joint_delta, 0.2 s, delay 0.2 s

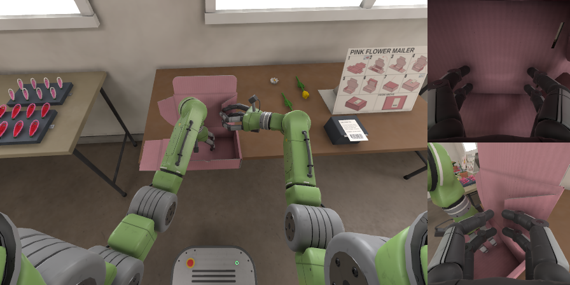R joints 8 -25 92 28 94 -86 44, 594 -43 934, 45 84 -32, 86 -50 -12, 12, tips 18 -15 144, 18 13 142, -18 14 143, -18 -12 143. L joints -16 2 52 53 41 -124 -30, 561 67 779, 14 0 -99, -3 100 -1, 100, tips 18 58 146, 18 -58 146, -18 -58 147, -18 58 147. Torso joints 622. Base. Head 0 55. Camera 101 0 1458, 57 0 -82, 0 -100 0

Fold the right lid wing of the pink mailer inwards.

R501470491533508528447517t500494503i500513506m500507504r500491504 L496497487504483518494501t500498501i500497501m500500500r500500500 B500500500
